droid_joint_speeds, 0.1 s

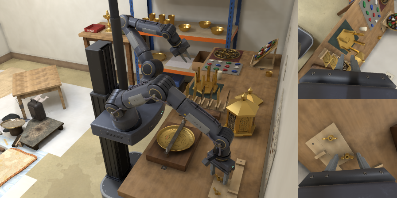R joints 2 54 -15 64 -9 60 -69, 603 -302 26, 0 0 -100, -90 44 0, 57. L joints -7 -41 2 136 -43 68 -36, 240 334 255, 40 33 -85, 67 53 52, 19. Torso joints 493. Base. Camera 726 -1137 971, -39 74 -54, 90 43 -6

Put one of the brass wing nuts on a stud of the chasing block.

[0.00, 0.01, 0.00, -0.04, 0.00, 0.04, 0.00, 0.84, 0.00, 0.00, 0.00, 0.00, 0.00, 0.00, 0.00, 0.82, 0.000, 0.000, 0.000, 0.00]
